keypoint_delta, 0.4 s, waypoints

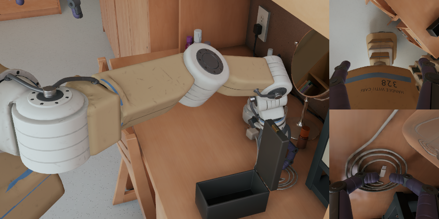R 283 716 670, 23 97 -11, 87 -15 47, 16, tips 0 -17 130, 0 16 131. L -235 268 701, 0 100 0, 88 0 -48, 126, tips 0 75 146, 0 -74 147. Camera 720, -1 60 80, 100 2 0

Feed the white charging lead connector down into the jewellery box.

R499506499497500499505499504t500499500i500500500 L499500500
